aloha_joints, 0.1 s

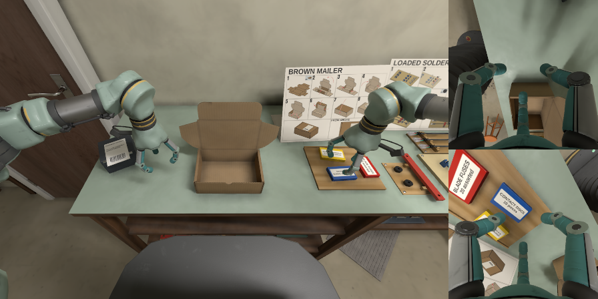R joints 102 58 -121 92 -107 82 81, 498 -404 951, -1 0 -100, -28 96 1, 68, tips 0 -42 147, 36 21 146, -36 21 146. L joints 82 43 -83 108 -134 115 57, 476 205 987, 0 1 -100, 87 50 1, 65, tips 0 40 147, 35 -20 147, -35 -20 147. Torso joints 428. Base. Head 0 49. Camera 105 -1 1460, 66 0 -75, 0 -100 0
[1.426, 0.743, -1.452, 1.888, -2.336, 1.999, 0.995, 0.46, 0.000, 0.040, 0.147, 0.035, -0.020, 0.147, -0.035, -0.020, 0.147, 1.785, 1.011, -2.108, 1.598, -1.868, 1.439, 1.412, 0.48, 0.000, -0.042, 0.147, 0.036, 0.021, 0.146, -0.036, 0.021, 0.146, 0.428, 0.000, 0.000, 0.000, 0.001, 0.848]

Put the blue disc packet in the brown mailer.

[1.427, 0.743, -1.453, 1.887, -2.336, 1.999, 0.994, 0.46, 0.000, 0.040, 0.147, 0.035, -0.020, 0.147, -0.034, -0.020, 0.147, 1.765, 1.041, -2.125, 1.482, -1.840, 1.412, 1.495, 0.48, 0.000, -0.042, 0.147, 0.036, 0.021, 0.146, -0.036, 0.021, 0.146, 0.428, 0.000, 0.000, 0.000, 0.002, 0.848]
